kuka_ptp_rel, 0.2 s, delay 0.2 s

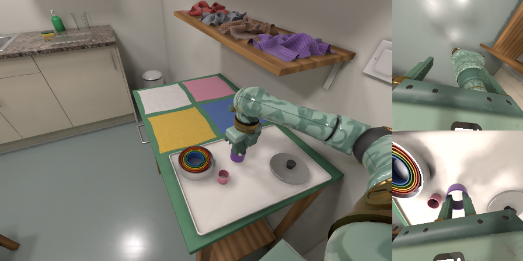R joints 30 64 -28 110 107 -118 70, 407 -396 897, 0 0 -100, -1 -100 0, 23. L joints 65 59 -77 138 105 -112 113, 320 218 914, 1 -1 -100, 0 -100 1, 110. Torso joints 334. Base. Head -33 42. Camera 137 -46 1377, 62 -40 -67, -54 -84 0

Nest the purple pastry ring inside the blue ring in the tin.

R: PTP_REL {A1 4.80, A2 -5.62, A3 -3.63, A4 -2.80, A5 0.11, A6 -3.83, A7 4.41}
R: GRIP(30.4)
L: PTP_REL {A1 -0.04, A2 -0.01, A3 0.00, A4 -0.06, A5 -0.04, A6 0.04, A7 -0.07}
